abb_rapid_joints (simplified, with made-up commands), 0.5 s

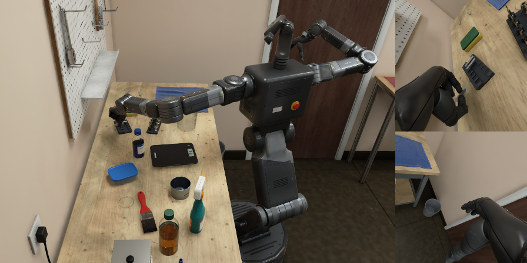R joints 58 99 -30 123 102 -74 13, 331 -376 477, 0 0 -100, 95 30 0, 96, tips 15 -12 123, 21 106 124, 4 106 125, -13 107 122, -28 104 102. L joints 94 104 -111 84 104 -32 -41, 332 679 232, 8 24 -97, -99 15 -4, 0, tips 17 -36 106, 19 -56 108, 7 -44 68, -10 -41 60, -22 -40 54. Torso joints 388. Base. Camera -1193 1006 1242, 74 -38 -56, -42 -90 5
T_ROB_R: MoveAbsJ [57.8,98.8,-29.8,123.1,102.0,-74.4,12.7], v10, fine, tool0;
T_ROB_R: g_MoveTo 96.0;
T_ROB_R: Set_thumb [15.0,-12.1,123.1];
T_ROB_R: Set_index [21.1,105.7,124.2];
T_ROB_R: Set_middle [4.0,106.4,125.3];
T_ROB_R: Set_ring [-12.5,106.7,121.6];
T_ROB_R: Set_little [-28.2,104.4,102.2];
T_ROB_L: MoveAbsJ [93.8,103.8,-111.1,84.3,104.0,-31.9,-41.5], v10, fine, tool0;
T_ROB_L: g_MoveTo 0.0;
T_ROB_L: Set_thumb [17.4,-36.1,106.3];
T_ROB_L: Set_index [18.6,-55.8,108.0];
T_ROB_L: Set_middle [6.7,-43.6,67.8];
T_ROB_L: Set_ring [-10.2,-41.3,59.9];
T_ROB_L: Set_little [-21.5,-40.5,54.2];
Set_torso [388.2];
Set_base [0.0,0.0,0.0];

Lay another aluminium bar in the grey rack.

T_ROB_R: MoveAbsJ [57.9,98.9,-29.9,123.2,102.1,-74.3,12.6], v10, fine, tool0;
T_ROB_R: Set_thumb [14.9,-12.0,123.1];
T_ROB_R: Set_ring [-12.6,106.7,121.6];
T_ROB_L: MoveAbsJ [86.7,88.5,-113.3,78.9,95.3,-21.8,-14.4], v300, fine, tool0;
T_ROB_L: Set_thumb [18.4,-39.1,105.3];
T_ROB_L: Set_index [19.6,-51.8,106.0];
T_ROB_L: Set_middle [6.7,-43.6,66.8];
T_ROB_L: Set_ring [-10.4,-41.1,59.2];
T_ROB_L: Set_little [-21.1,-40.9,54.5];
Set_base [-0.3,-0.1,0.0];
